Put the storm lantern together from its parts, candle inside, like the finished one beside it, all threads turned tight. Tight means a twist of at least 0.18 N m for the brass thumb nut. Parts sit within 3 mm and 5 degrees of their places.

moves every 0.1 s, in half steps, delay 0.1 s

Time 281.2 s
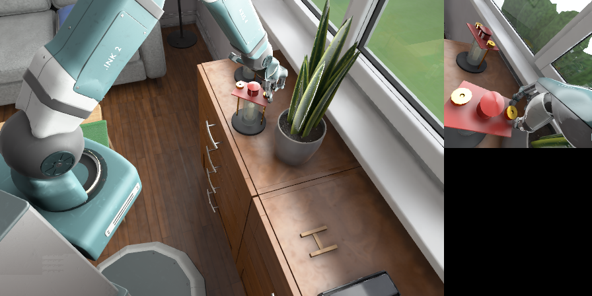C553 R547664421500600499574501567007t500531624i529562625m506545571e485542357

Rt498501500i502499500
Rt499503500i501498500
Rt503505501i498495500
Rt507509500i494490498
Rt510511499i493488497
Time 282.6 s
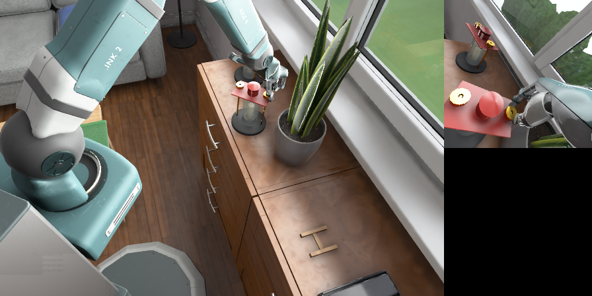C553 R547664421500600499574501567000t504537624i526557625m506545571e485542357

Rt504506499
Rt499500500i501498499
Rt495495500i504503500
Rt495494500i503504500
Rt500492500i499507500
Rt507491500i492508500
Rt513492500i488507500
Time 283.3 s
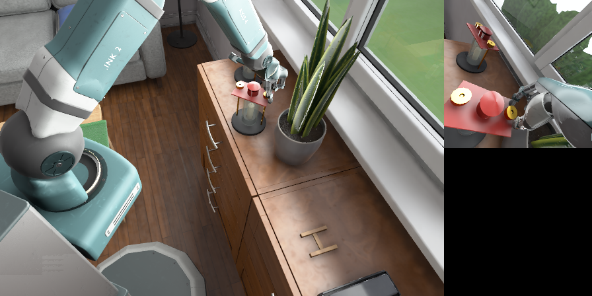C553 R547664421500600499574501567007t501531624i528562625m506545571e485542357

Rt501500500i499500500
Rt500501500i500500501m500500501
Rt506499500i496502500m500499503
Ri493503500m500499503
Rt508499500i494501500
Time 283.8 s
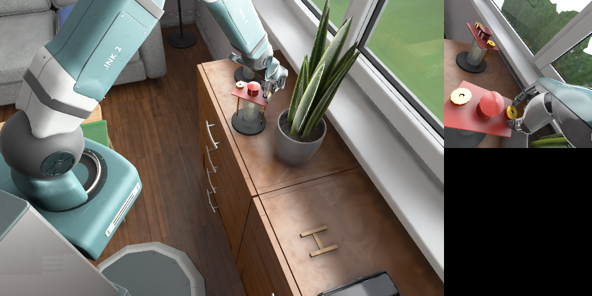C553 R547664421500600499574501567014t510526625i520568626m506544573e485542357

Rt505497500i497503500m500500501
hold
Rt503497499
Rt501499500
Rt499500500
hold
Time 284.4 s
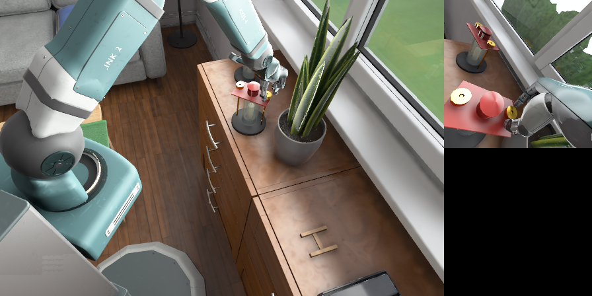C553 R547664421500600499574501567020t516522625i515571626m506544574e485542357

hold
R507480487t499501500
R507462487500498500500
R505462489498494498500
R502476490497488495500
R502492492494482492500
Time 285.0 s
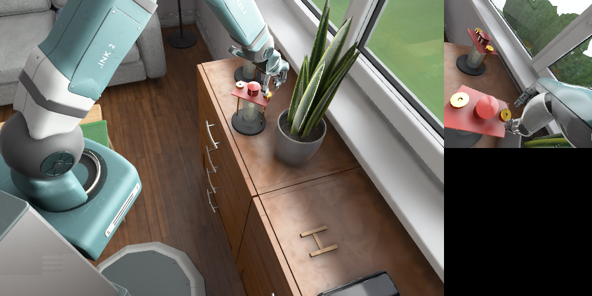C553 R547658421501600498573501569019t515523625i515571626m506544574e483539355

R500500492490476490500
R498502491490474490500
R497500493490476490500
R498500491492480490500
R500502490495484493500
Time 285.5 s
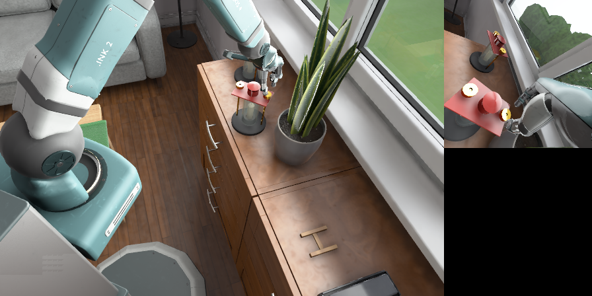C553 R545657421512599490558501582019t515523625i515571626m506544574e481538355

R504502491497490497500
hold
hold
R507500489502500500500
hold
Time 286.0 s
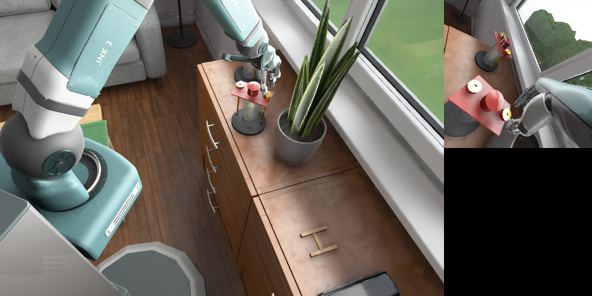C553 R545657421515598488553502585019t515523625i515571626m506544574e480538356

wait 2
Rt500496501i500505501m500500504
Rt500486502i500516502m499502520
Rt500474500i503527500m498523542
Rt500471498i503527498m496555545
Rt500477497i505519497m498554530
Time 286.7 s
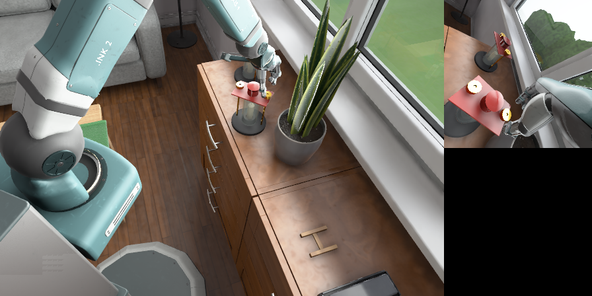C553 R545657421515598488553502585041t515510626i516587628m505546596e480537356

Rm500539510
Rm501519500
hold
hold
Rm500501500
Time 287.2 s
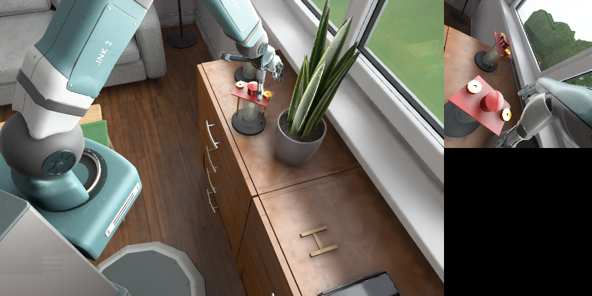C553 R545657421515598488553502585096t515488623i521604625m504605626e480537356

Rt500517502i500488501m500488500
hold
Rt500515501i500488500m500489500
Rt500509499i501491499m500488500
Rt500510500i501490500m500488500
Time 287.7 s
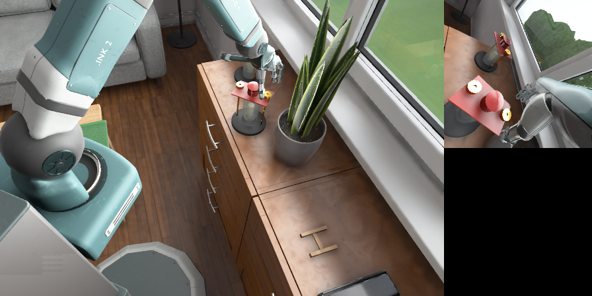C553 R545657421515598488553502585073t515505625i521591626m504594625e480537356

Rt500506500i500490500m500488500
Rt500505500i500495500m500495500
Rt500498500i499500500m500499500
Rt500506499i500496499m500498499
Rt500502500i500498500m500497500
Rt500510499i500493499m500496499
Rt500500501i500500501m500500501
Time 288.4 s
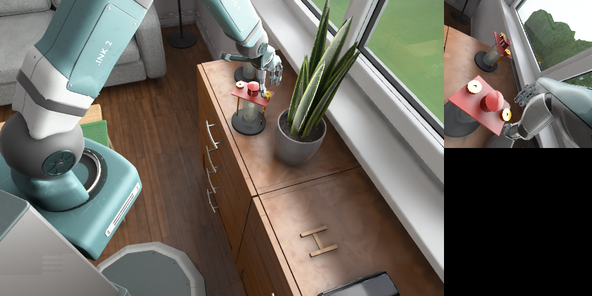C553 R545657421515598488553502585050t515515624i521579625m504581625e480537356

R507506489t500508499i500495500m500498500
R507514489t500503500m500496500
R507522489t500504500i500495500m500495500
R507522489t500502500i500496500m500495500
R507522489m500495500
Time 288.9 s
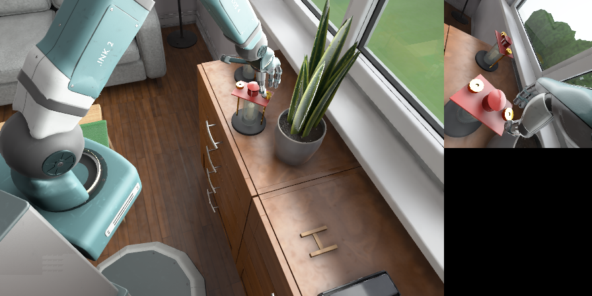C553 R544659421515598488553502585038t515521624i521573625m504576625e481539357

R507522489t500507499i500495499m500497499
R507518489t501518496i500489497m500495498
Rt500503500i500497500m500499500
Rt500494501i500504501
Rt500492502i500507502
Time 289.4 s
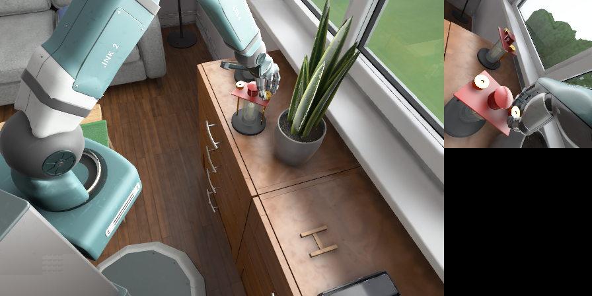C553 R544664421515598488553502585023t515529623i521565624m504570624e483541358

Rt500497501i500503501m500496501
R508502490
Rm500495500
Rm500494500
Rm500494500
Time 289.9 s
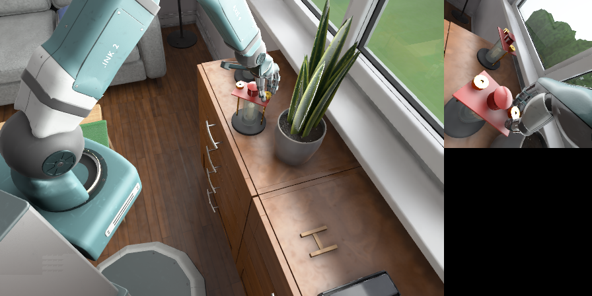C553 R545664421515598488553502585029t515524625i521570626m504567626e483541358

Rm500495500
Rm500494500
Rt500506499i500495499m500498499
Rt501517496i500488497m500495497
Rt502526492i499483495m500492496
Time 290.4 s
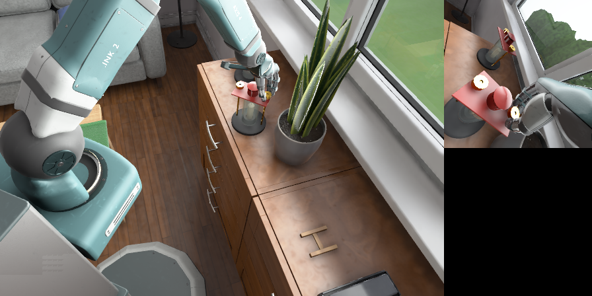C553 R545664422515598488553502585022t515527624i521568625m504561626e483541358

Rt502523492
Rt502518495i500490498
Rt502517495i500490497m501492497
hold
R507500489502502502500
R507500489503506505500
R508500490505508505500t502519494
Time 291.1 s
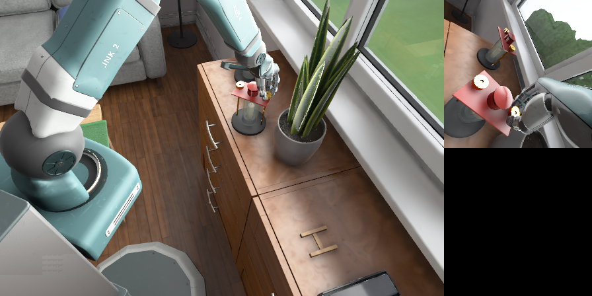C553 R545664421515598488554502584017t515530624i521563625m504560625e483541358

R508502490505510505500t502522492i499488496m501491496
R509502488505510507500t503525491i499487496m501490496
R509502488505510507500t504526490i499486495m500489495
R508502490505510507500i500486495m500489495
R509502488507510506500
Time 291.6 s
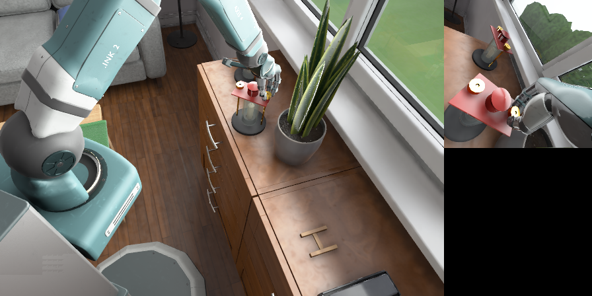C553 R545664421509599491561502579016t514530624i520562624m504560625e483541358

R509502488507510506500
R509502488505510505500
R508502490505508505500
R508502490505508505500
R509502488505508505500
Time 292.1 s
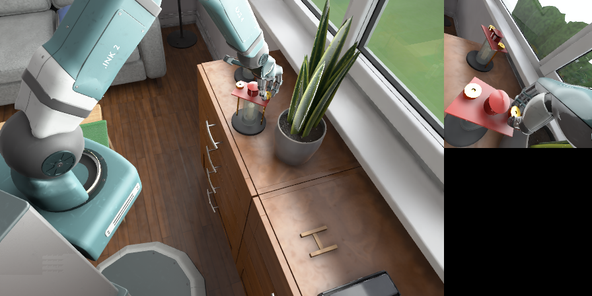C553 R545664421504600495567501574016t513530624i522562624m504560625e483542358

R509502488505508505500t508526490
R509502488505510505500
R509502488505510505500
R509502488505508505500
R509502488505508505500
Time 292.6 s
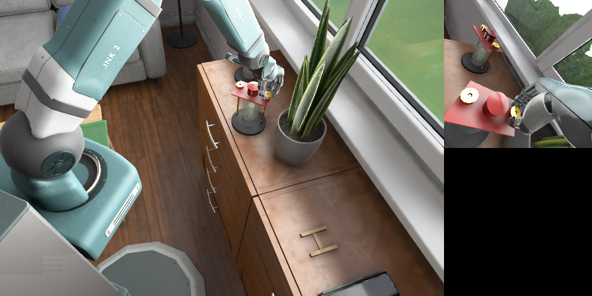C553 R545664421500600498573501568016t512530624i522562624m504560625e484542358

R509502488505508505500
R509502488505508505500t510526490
R509504488505508505500
R508504490505508503500
R508502490505508503500
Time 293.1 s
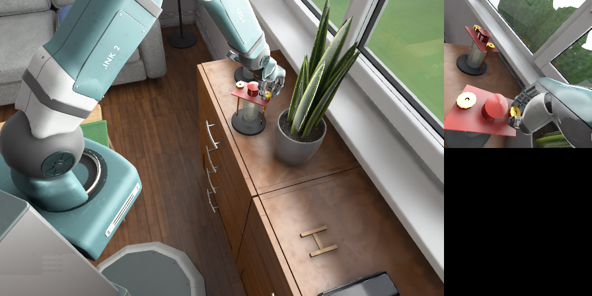C553 R545664421497600502577502563016t513530624i522561624m504560625e484542357

R508502490505508503500
R508504490505508503500
R508502490505508503500
R508502490505506505500t511527490i498487495m501490496
R508504490505506503500
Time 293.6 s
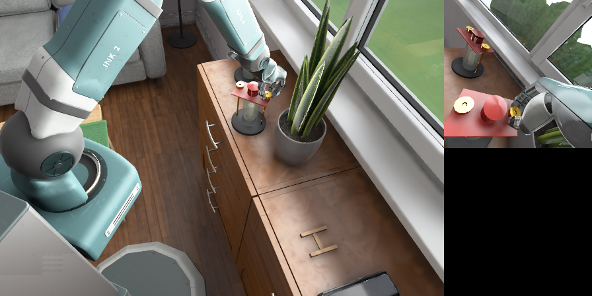C553 R545664421495600506581501558016t513530624i522561624m504560625e484542357

R508504490505506503500
R507502489505506503500
R507504489505506503500
R508504490505506503500
R508504490505506505500
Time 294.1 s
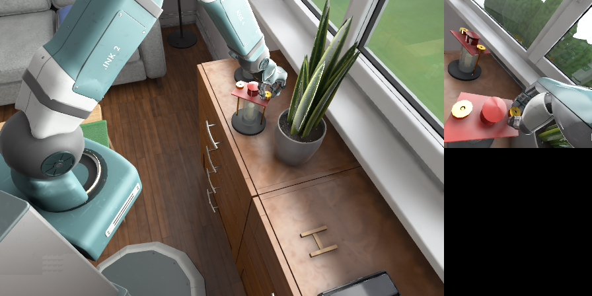C553 R545664421493599509584501554016t513530624i521562624m504560625e484541357

R508504490505506503500t512527489
R507504489503504503500
hold
hold
R507502489
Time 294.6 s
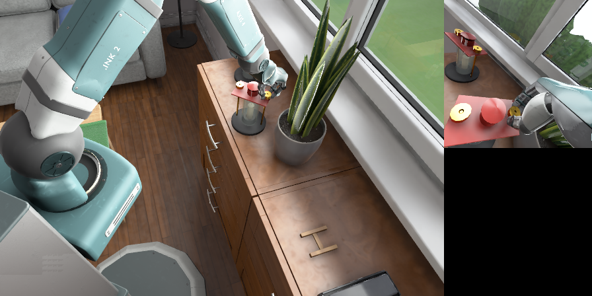C553 R545664421492599512586501550016t514530624i521562624m504560625e484541357

hold
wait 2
Rt509523492i499488496m500492497
Rt504510498i500495499m500496499
Rt500499500i500501500m500501500
Rt500497500i500503500m500503500
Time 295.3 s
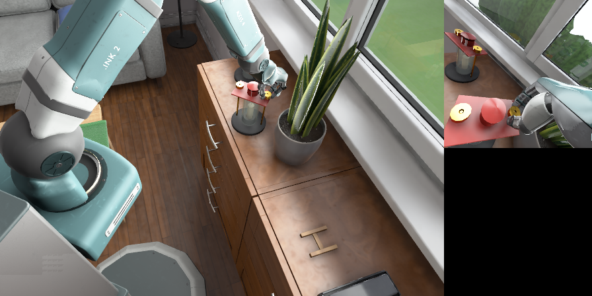C553 R545664421492599512586501550017t514529624i521563625m504560625e484541357

Rt501496500i500505500m500505500
Rt501494500i500508500m500510500
Ri500506500m501509500
Rt500498500i500502500m501505500
Rm500501500
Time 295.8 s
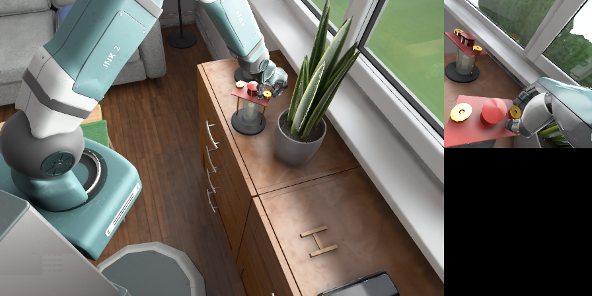C553 R545664421491599512587501550033t515523624i521571625m504571625e484541357

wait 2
R508498490497490497500i500501500
R508498492491480494500
R506498493488474491500
R506500493486472491500
R504500493486472489500
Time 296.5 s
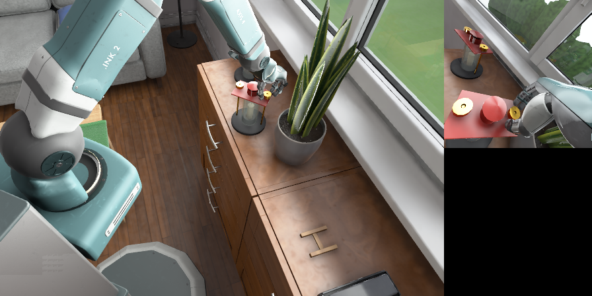C553 R545664421495600505581501559033t515523624i521571625m504571625e484541357

R504502491486470489500
R504502491487470487500
R504502491489472485500
R504502491491472486500
R504500491491474486500
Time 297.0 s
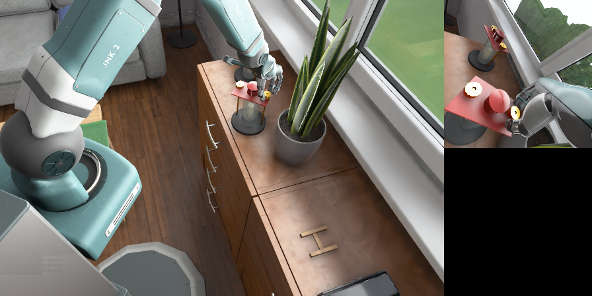C553 R545664422507599492563501578033t515523624i521571625m504571625e483541358

R504500491494482492500
hold
R507502489500498500500
Rt500504500i500497500m500495500
hold
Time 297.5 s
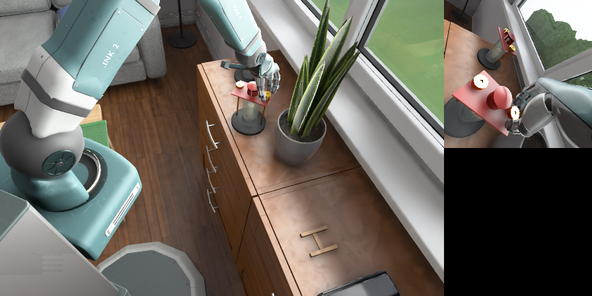C553 R545664422515598488553502585033t515523624i521571625m504571625e483541358

Rt500504500i500497500m500495500
Rt500504500i500497500m500495500
Ri500497500m500495500
Rt500499500i500497500m500495500
Rt500498500i500497500m500495500
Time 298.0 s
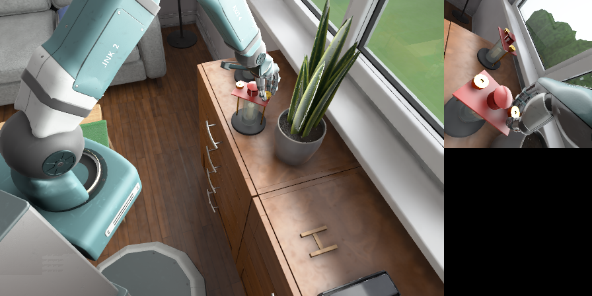C553 R545664421515598488553502585022t515528624i521566625m504563625e483541358

Ri500497501m501500500
Ri500496500
Rt500501500i500501500m500499499
Rt501511498i500494498m500494498
Rt502520495i500489496m500491497
Rt502520494i499488496
Rt501520494i499487496m500491497
hold
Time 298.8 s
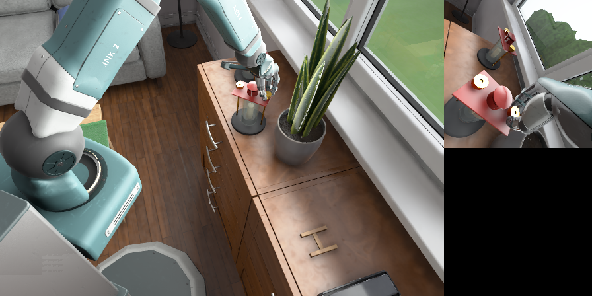C553 R545664422515598488553502585017t516529624i521563625m504560625e483541358

R508500490503504503500
R508500490505508505500
R508502490505510507500
R508502490505510507500
R509502488505510507500
R509502488505510505500
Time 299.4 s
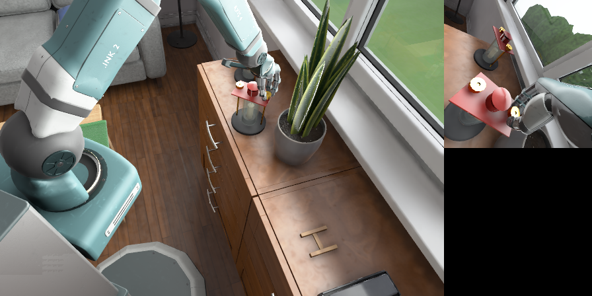C553 R545664422511599490559502581017t514529624i521562625m503559625e483542358

R509502488505510505500
R509502488505510505500t504522492i499487495m501491496
R509502488505510505500t505525491i499485494
R509502488505508505500t505527490i499484494m501489495
R509502488505508505500
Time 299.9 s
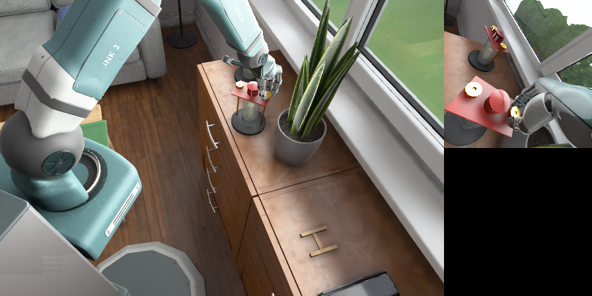C553 R545664422505600493565501576016t513529624i521561625m503559625e483542358

R509502488505510505500t506527490
R509502488505510505500
R509502488505508505500
R509502488505508505500
R509502488505508505500
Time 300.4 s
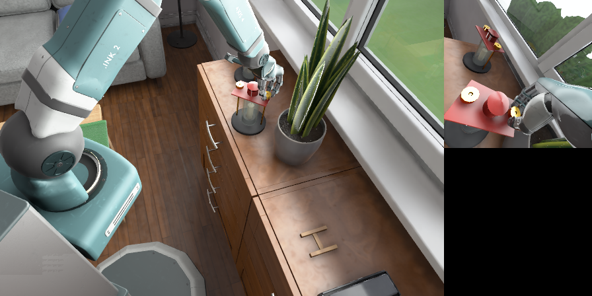C553 R545664422501600497571501570015t512529624i522561625m503559625e484542358

R509502488505508505500t509527490
R509502488505508505500
R509504488505508505500
R509502488505508503500
R509502488505508503500
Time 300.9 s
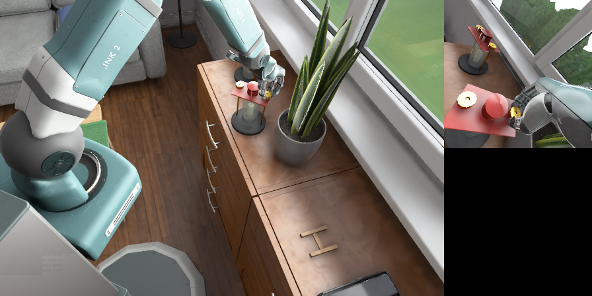C553 R545664422497600500576502565015t512529624i522561625m503559625e484542358

R509502488505508503500t510528489
R509502488505508505500
R509502488505508505500
R509502488505506503500t511527489
R509502488505506503500
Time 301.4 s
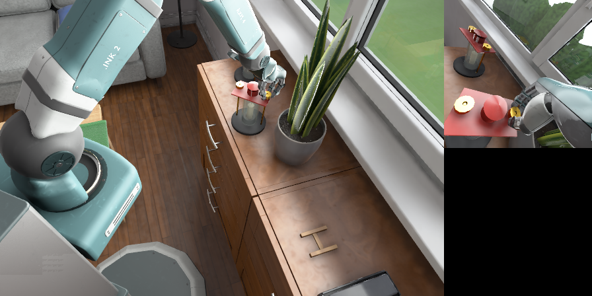C553 R545664422495600504580502560015t511530624i522561625m503559625e484542357

R509502488505506503500
R509502488505506503500t512527489
R508502490505506503500
R508502490505506503500
R508502490505506503500
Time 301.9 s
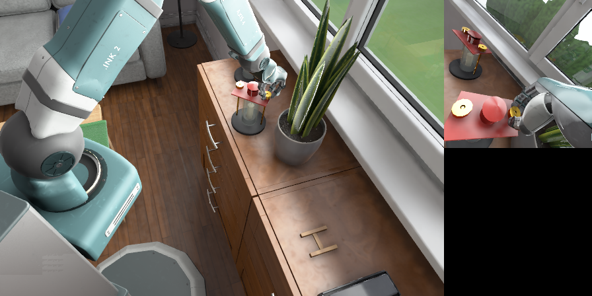C553 R545664421493599508583501555015t512530623i522561625m504559625e484542357

R508502490505506503500
R508502490505506503500t513527489i498484493
R508502490503506503500
R508502490503504503500
hold
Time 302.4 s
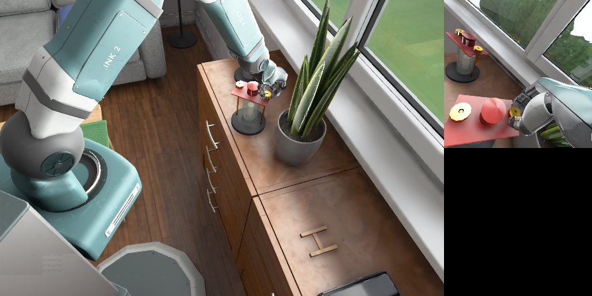C553 R545664421492599512586501551015t512530623i521561625m504559625e484542357

hold
R507502489
hold
hold
hold
Rt511524492i499486495m501491496
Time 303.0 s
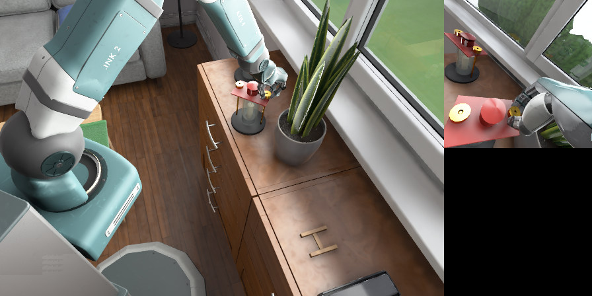C553 R545664421492599512587501550015t514530623i521561625m504559625e484542357

Rt505510497i499494498m500496498
Rt500499500i500501500m500501500
Rt500497500i500503500m500503500
Rt500496500i500504500m500505500
Rt501494500i500508500m500511500
Rt502495500m500512500
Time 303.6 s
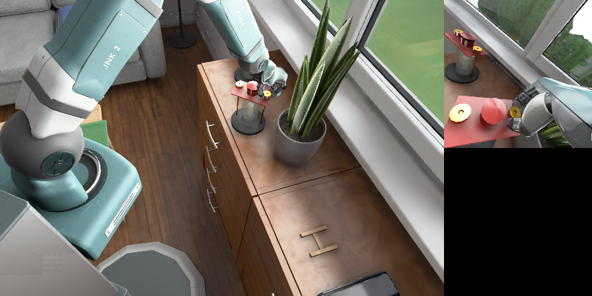C553 R545664422492599513587501550023t513526624i521565625m503563625e484542357

Rt502498500i500504500m501508500
Rm501501500
Rt500501501
hold
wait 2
R507498489495490497500
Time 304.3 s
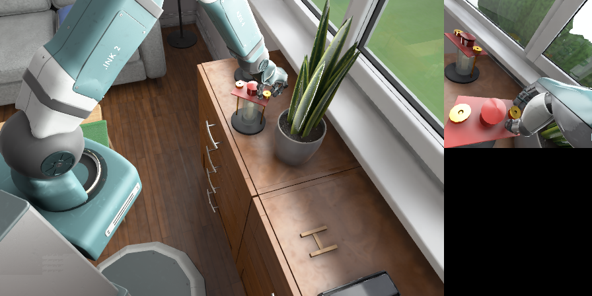C553 R545664422491599513587501550033t515523624i521571625m504571625e484542357

R506496491489480493500
R506496493486474491500
R504500493486472489500
R504502491486470489500
R504502491486470489500
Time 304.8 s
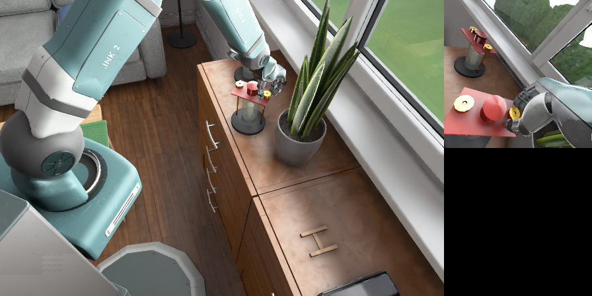C553 R545663422497600502577501563032t515523625i521571625m504571625e484541357

R504500491487472487500
R504500491489472487500
R504502491489472485500
R504502493491472486500
R504502491494482490500
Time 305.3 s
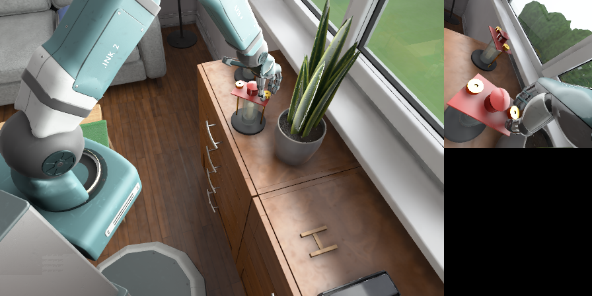C553 R545663422510599490559502581032t515523625i521571625m504571625e483541358

hold
hold
Rt500505500i500497501m500496501
hold
Rt500505500i500496500m500495500
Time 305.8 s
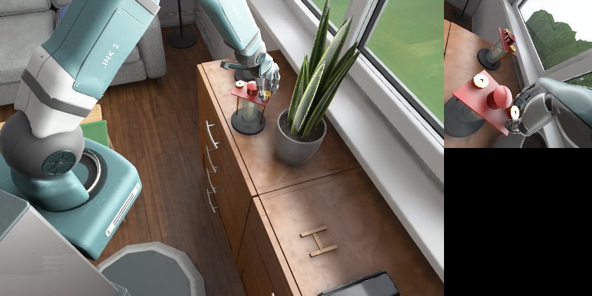C553 R544664422516598488553502585031t515524625i521570625m504570625e483541358

Rt500505500i500494500m500494500
Rt500500499i500494500m500494500
Rt500499500i500495500m500494500
Ri500499499m500494499
Rt501512497i500493497m500497498
